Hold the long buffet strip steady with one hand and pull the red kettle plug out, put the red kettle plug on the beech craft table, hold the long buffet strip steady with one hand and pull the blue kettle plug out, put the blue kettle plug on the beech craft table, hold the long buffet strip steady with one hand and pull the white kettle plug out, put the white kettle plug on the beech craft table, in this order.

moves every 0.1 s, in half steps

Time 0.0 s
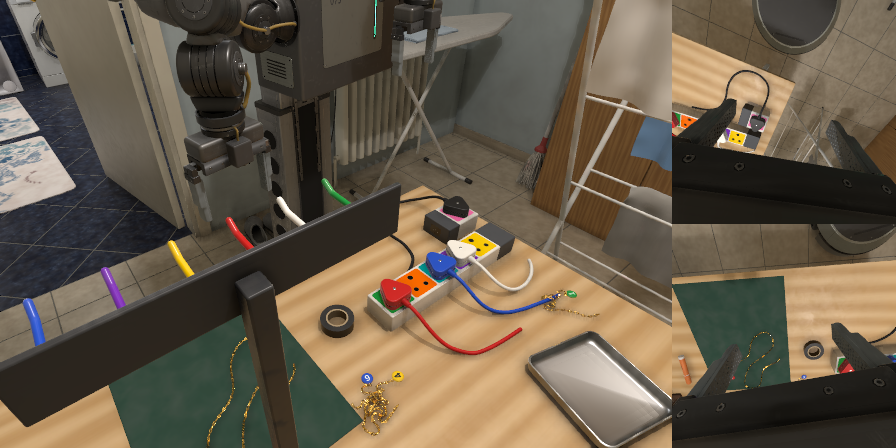C538 R459599395500600500569500572110e405508417 L543575491500600500569500572110e588482530

hold
B500500494
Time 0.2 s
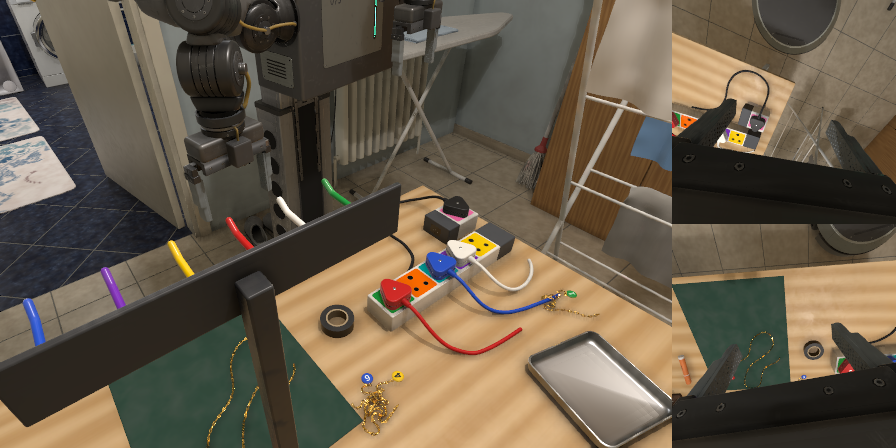C538 R459599395500600500569500572110e405508417 L543575491500600500569500572110e588482530

B500500480
R497500500 B500500462
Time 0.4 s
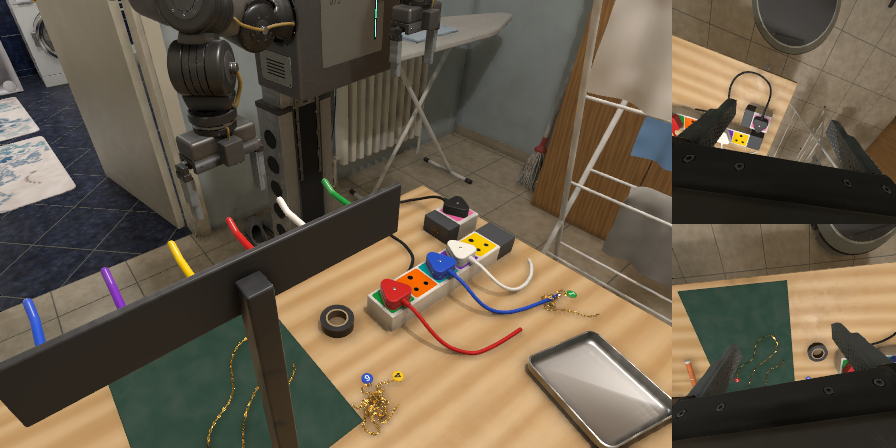C538 R453598396500600500572500570110e402508419 L541575489500600500572500570110e588482528

B500500448
B500500440
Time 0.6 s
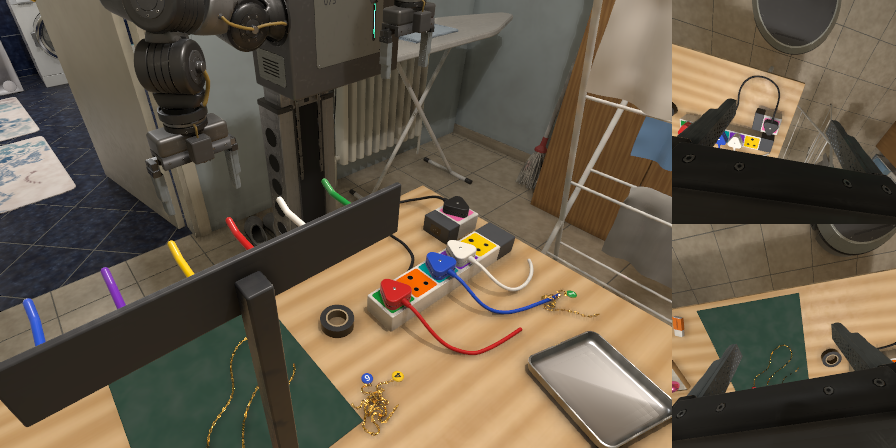C538 R440599400500600500577500563110e393508426 L536575484500600500577500563110e586482520

R496500501 B500500438
R500498503 B500500446
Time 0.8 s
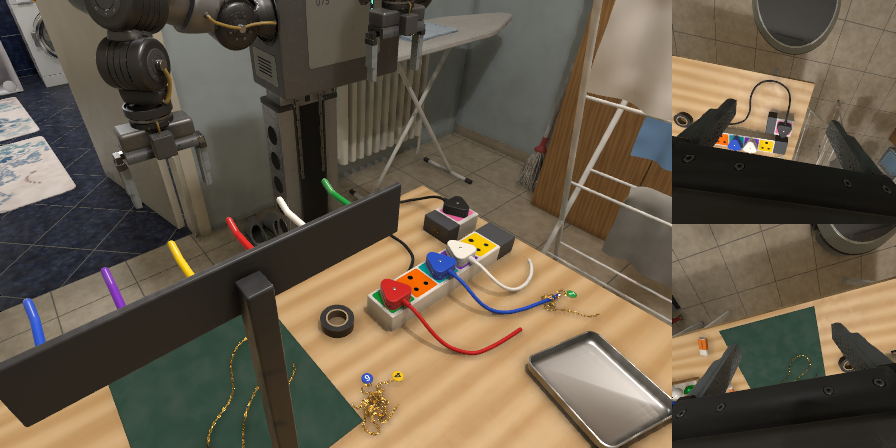C538 R426599405500600500583500556110e382508435 L529575480500600500583500556110e583482511

L501500502 B500500459
B500500477
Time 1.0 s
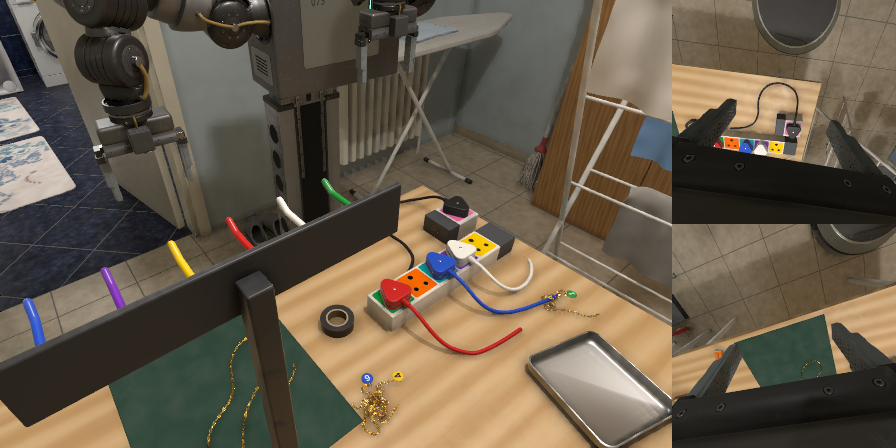C538 R420599408500600500585500552110e374508443 L526575478500600500585500552110e580482504

R504500499 L503500500
R506500498 L506500501
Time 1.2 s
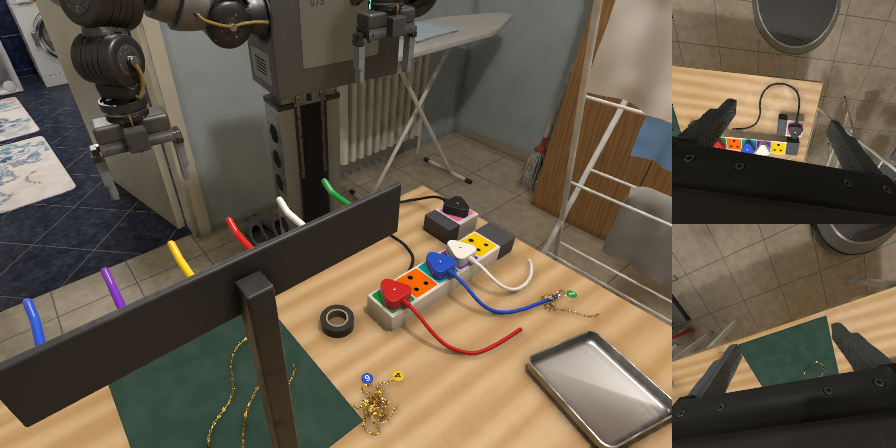C538 R418599409500600500586500551110e373508444 L525575478500600500586500551110e579482503

hold
hold
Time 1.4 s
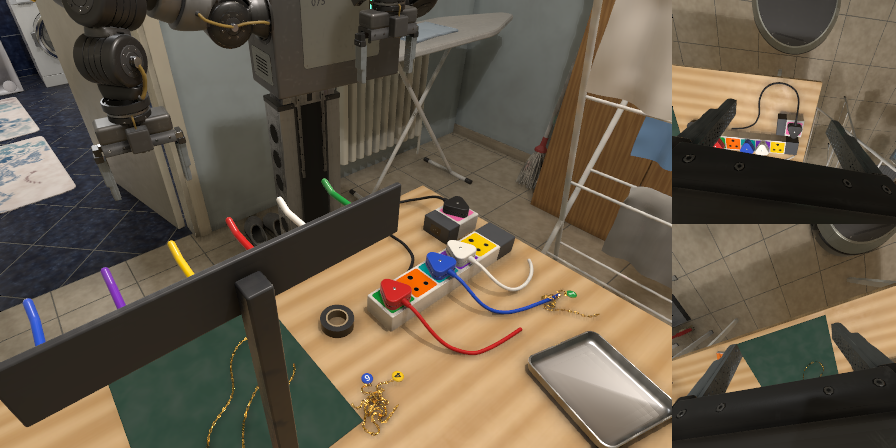C538 R419599408500600500586500551110e373508444 L526575478500600500586500551110e580482503

hold
hold
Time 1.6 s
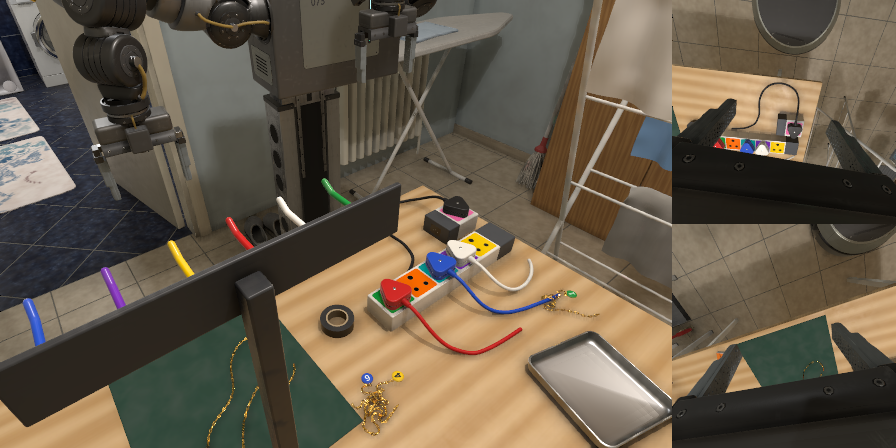C538 R419599408500600500586500551110e373508444 L526575478500600500586500551110e580482503

hold
hold
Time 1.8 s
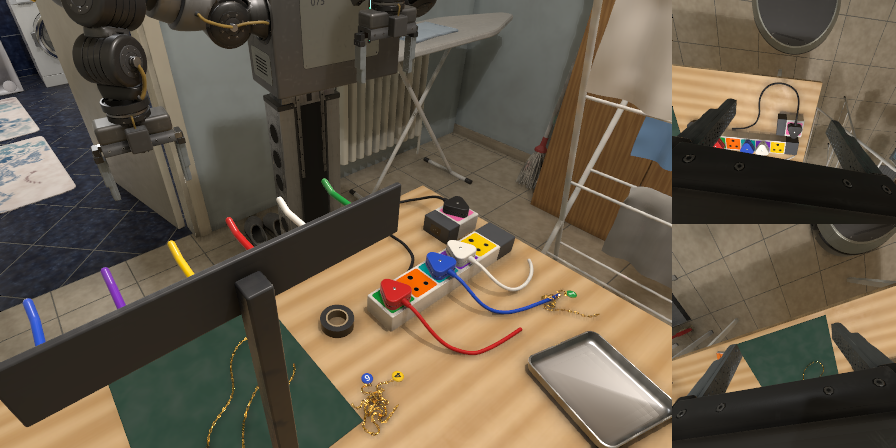C538 R419599408500600500586500551110e373508444 L526575478500600500586500551110e580482503

hold
hold
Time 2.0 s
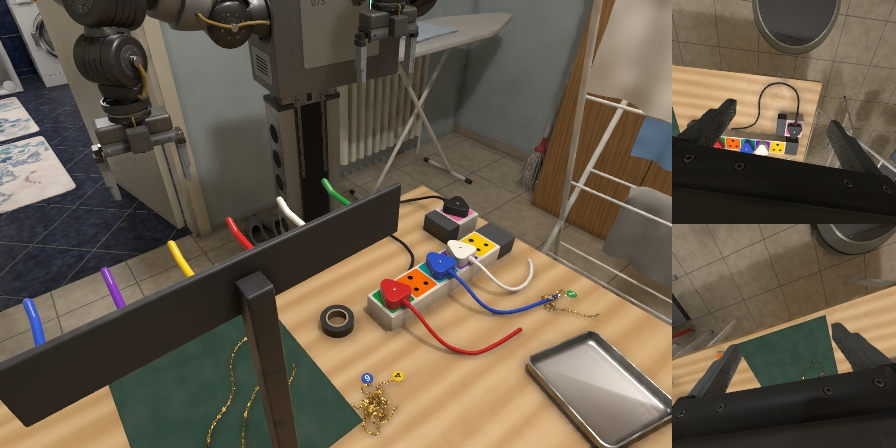C538 R419599408500600500586500551110e373508444 L526575478500600500586500551110e580482503

R500502500500500497500
R501506502502502493500
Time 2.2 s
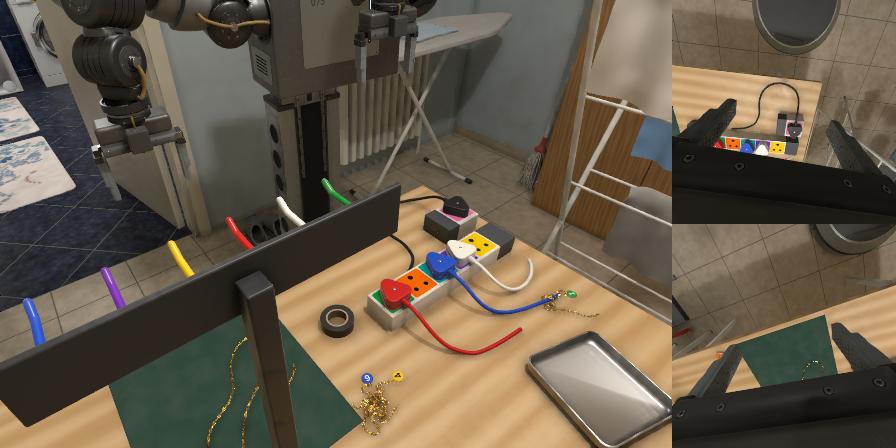C538 R419599408501600500586499551110e373508444 L526575478500600500586500551110e580482503

R501508502504502489500
R502512503506502485500
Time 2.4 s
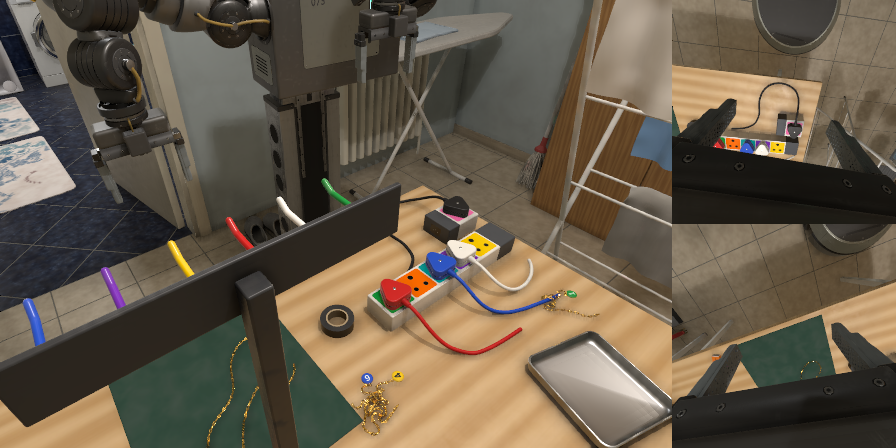C538 R419600408506600502586494550110e371511445 L526575478500600500586500551110e580482503

R505514503506502482500
R511520504507502479500
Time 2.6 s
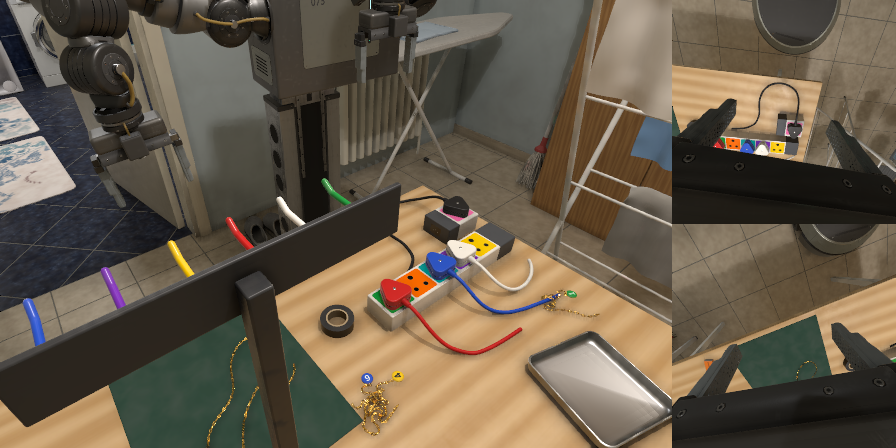C538 R420601409513599504586487549110e368515446 L526575478500600500586500551110e580482503

R517522505509500475500
R527524504510498471500e471572505
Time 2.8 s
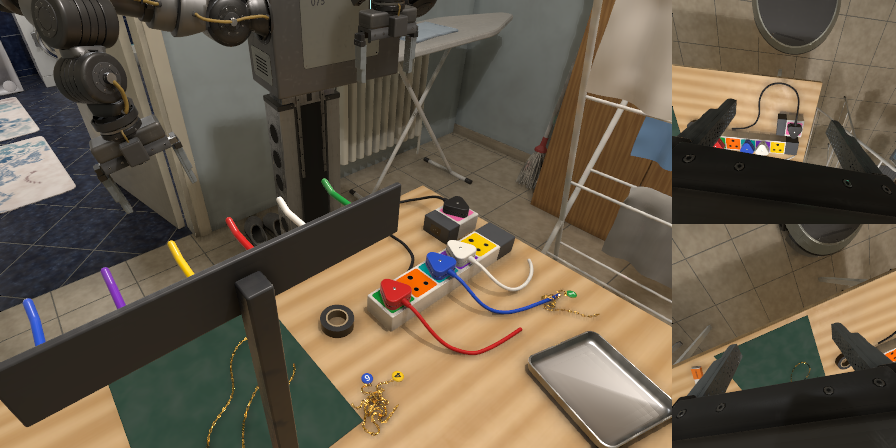C538 R422604409522597508584477549110e365520447 L526575478500600500586500551110e580482503

R537526504509496467500e476586501
R548528503510494464500e482592497
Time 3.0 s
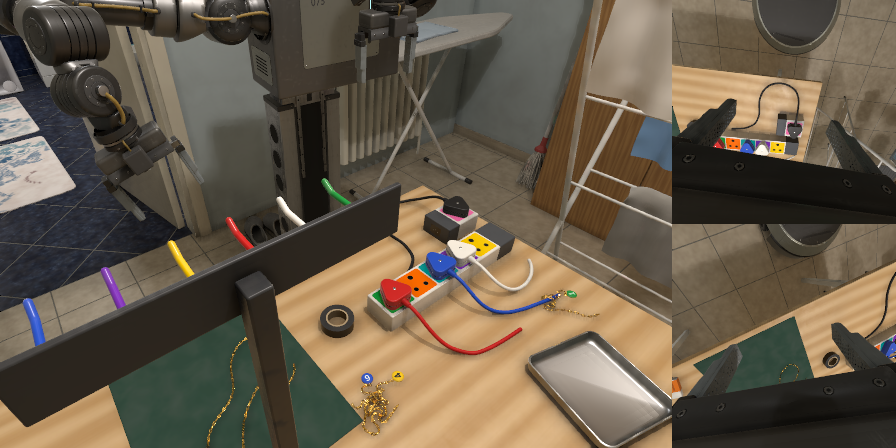C538 R426607410533594512580465549110e362529447 L526575478500600500586500551110e580482503

R561528500510490461500e493598488
R575526501510486458500e504604476
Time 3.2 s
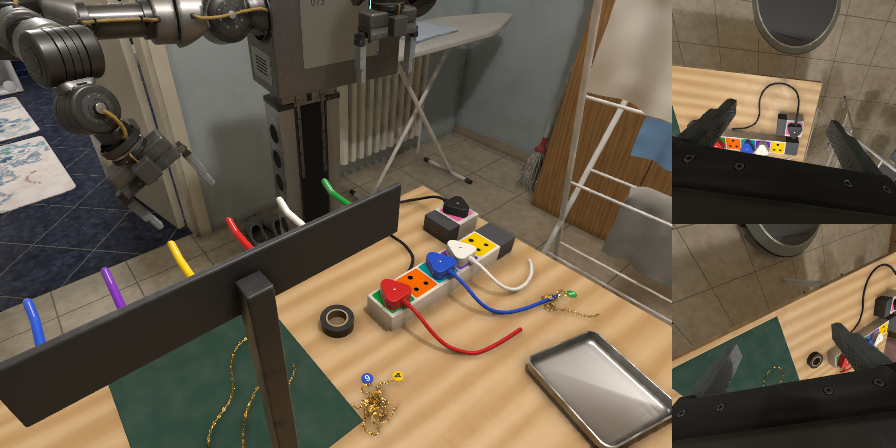C538 R432610410546587517572452550110e361539446 L526575478500600500586500551110e580482503

R588524501510482458500
R601520502509478457500e531602462
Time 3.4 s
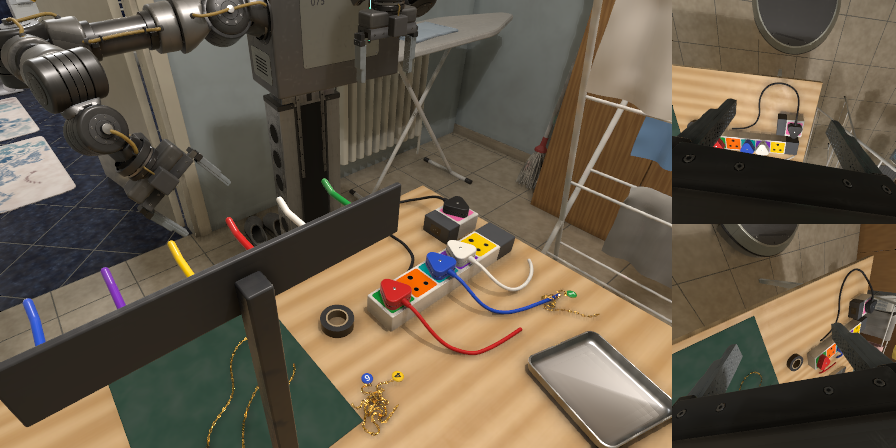C538 R442612410557579524560440553110e363550443 L526575478500600500586500551110e580482503

R609520505509476460500e545594454
R616518508507472464500e560584447
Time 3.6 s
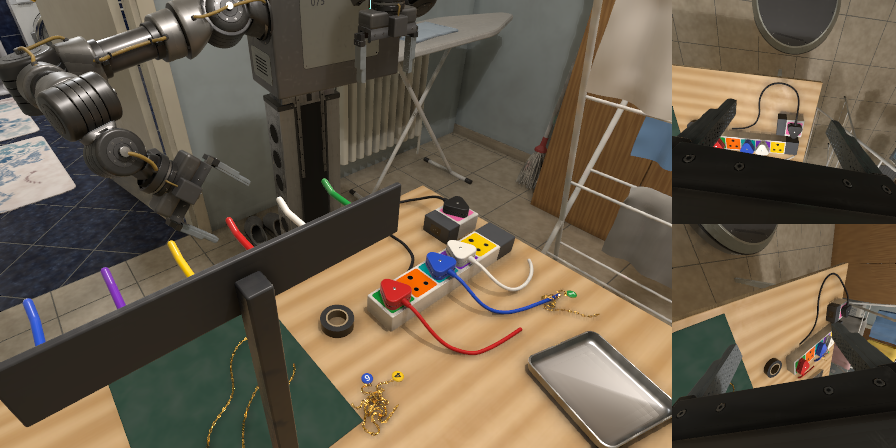C538 R453614411565569532546431556110e367560438 L526575478500600500586500551110e580482503

R621518511506468469500e577572439
R622520515504466473500e589558432
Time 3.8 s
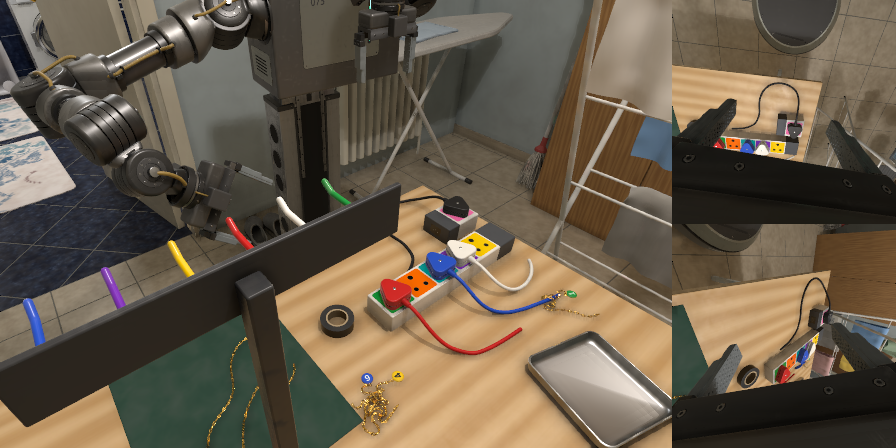C538 R466616412567561541531425559110e375568432 L526575478500600500586500551110e580482503

R621520521504464479500e599542432
R618518526499462486500e606524431
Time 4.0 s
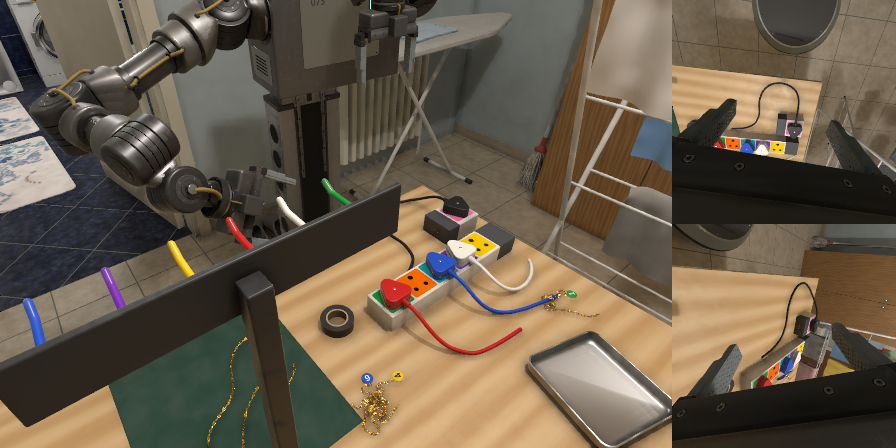C538 R478618414565556551518423561110e385573425 L526575478500600500586500551110e580482503

R614512527495460491500e615506432
R605508526491460495500e619488434
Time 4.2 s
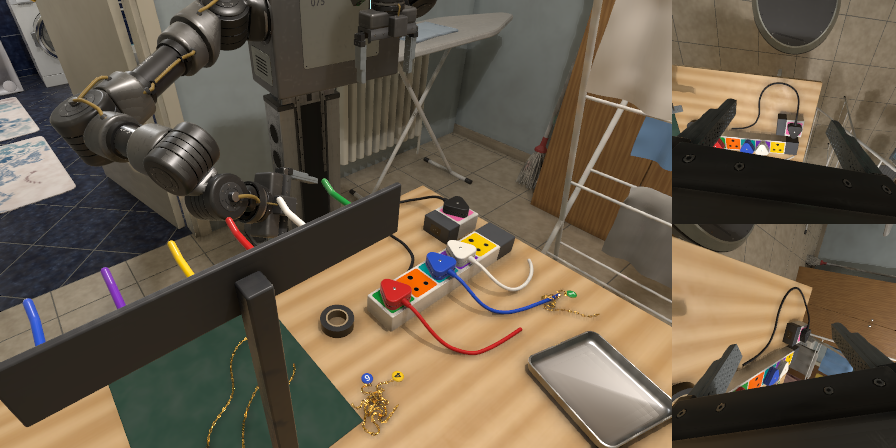C538 R490619417559555559506424565110e397574418 L526575478500600500586500551110e580482503

R596504524489460499500e622468439
R583502518484460502500e621456450
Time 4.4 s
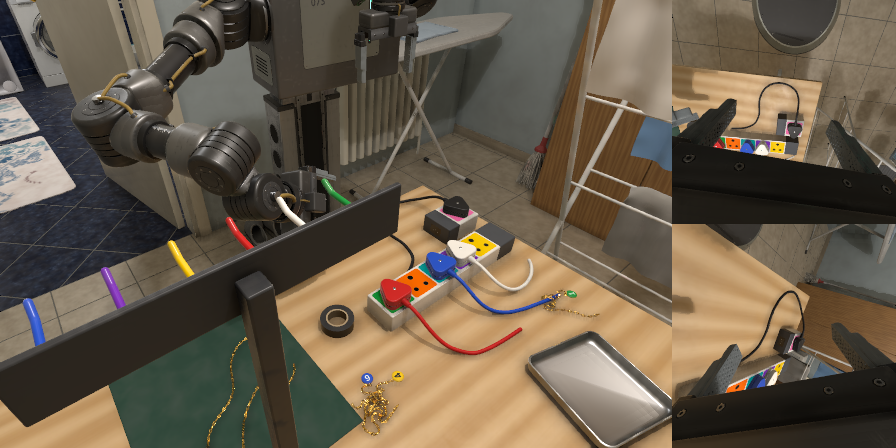C538 R497620419552557564499426567110e410571411 L526575478500600500586500551110e580482503

R572498510479460506500e620438458
R558496502476464509500e610432468
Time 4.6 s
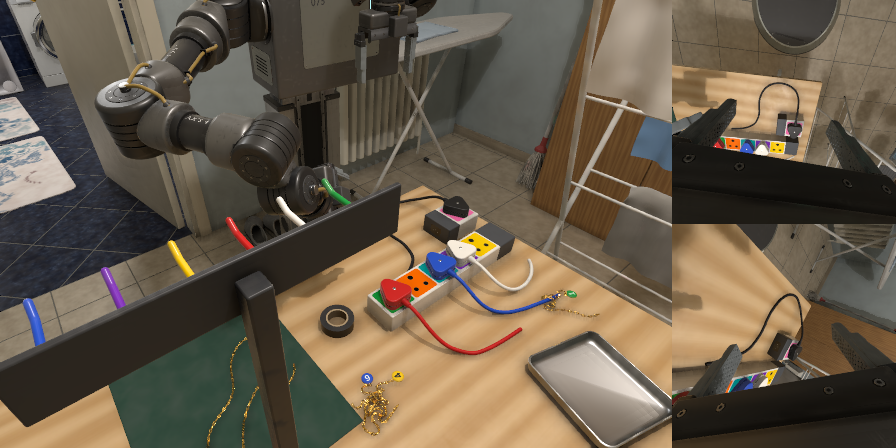C538 R507620421539564566488432572110e423566407 L526575478500600500586500551110e580482503

R549494491473468511500e605422478
R541496478468472515500e602418487
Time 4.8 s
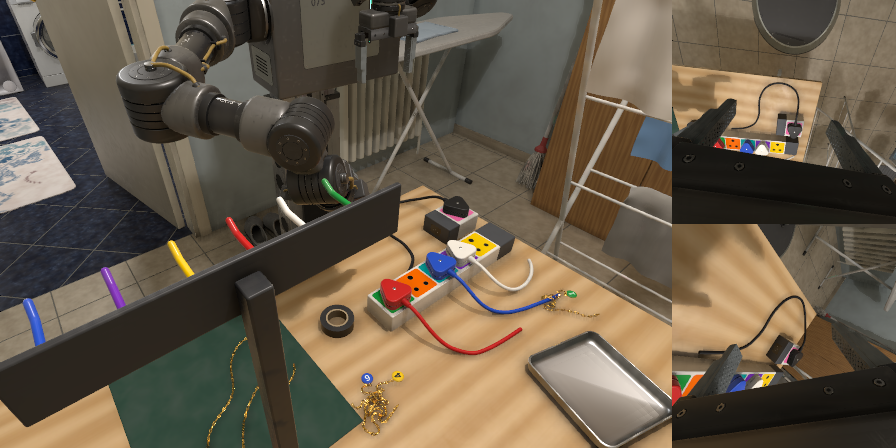C538 R511619419529571564482439577110e434558404 L526575478500600500586500551110e580482503

R534496460464476516500e597414494
R530496445460482517500e588418504
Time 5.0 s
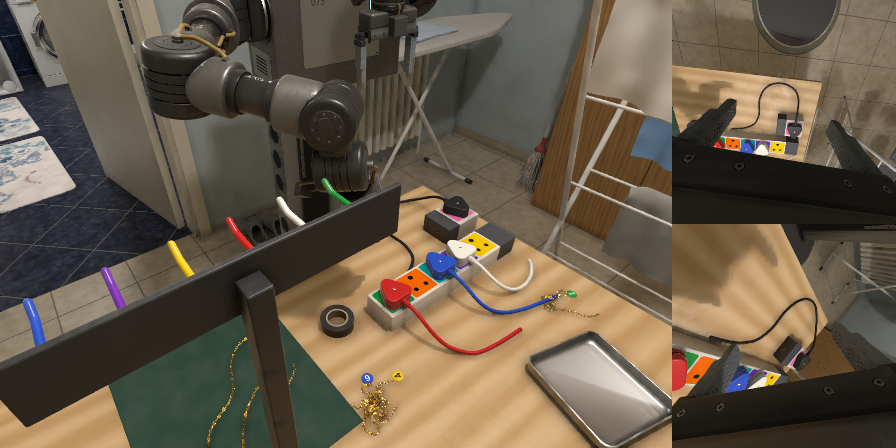C538 R515619415520581556479448583110e444549404 L526575478500600500586500551110e580482503

R526494430457486519500e584422510
R522492421454492519500e581430518
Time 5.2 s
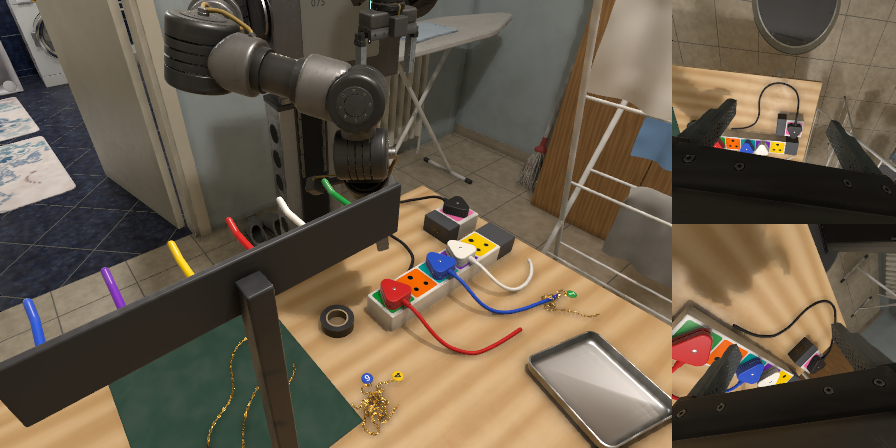C538 R517618407512589543478460589110e453541405 L526575478500600500586500551110e580482503

R520486415454494516500e567434520
R517482415454498513500e557446521
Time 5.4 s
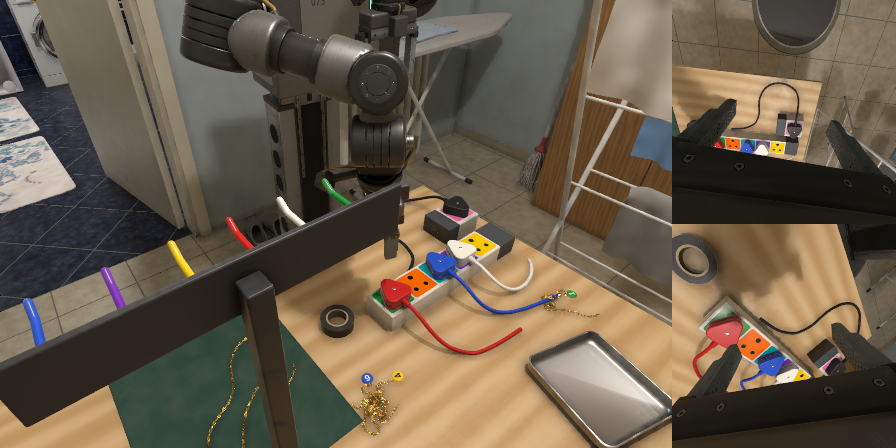C538 R519617398507596528478474594110e461534407 L526575478500600500586500551110e580482503

R515478419457500511500e547452521
R512476429462500510500
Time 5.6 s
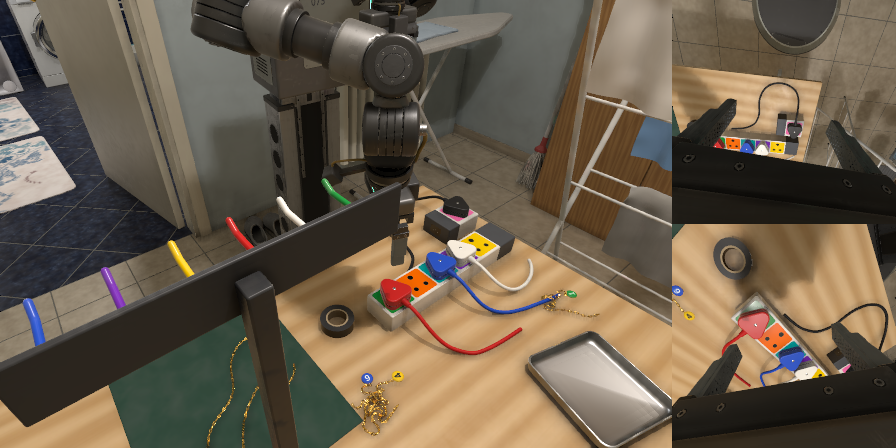C538 R521614390503599514478487597110e466529409 L526575478500600500586500551110e580482503

R510476441471500508500
R508480458478500505500
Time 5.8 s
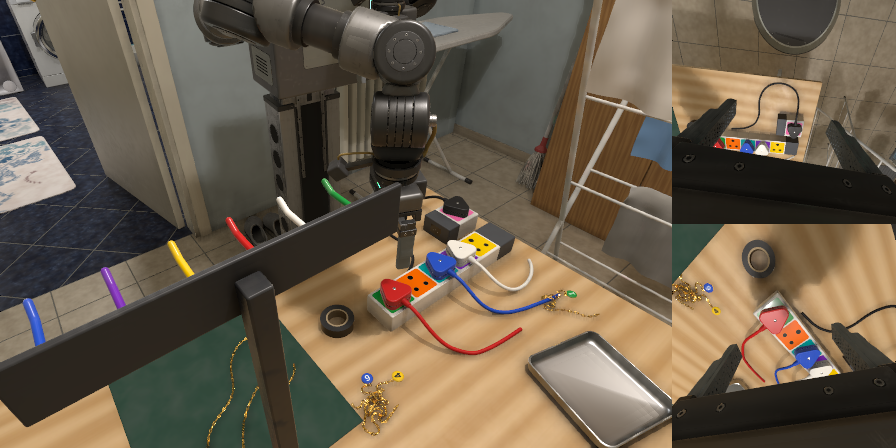C538 R522612385501600505478496598110e469526411 L526575478500600500586500551110e580482503

R504488476487500503500
R500496490
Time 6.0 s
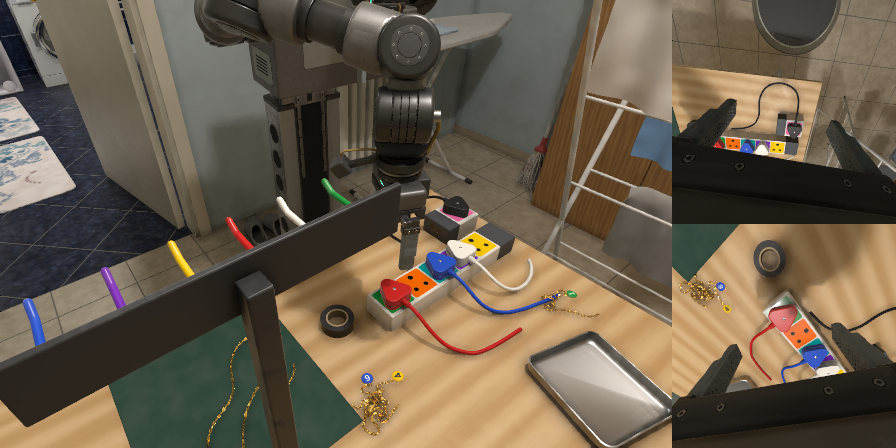C538 R522611383500600501479499598110e471525412 L526575478500600500586500551110e580482503

hold
hold
hold
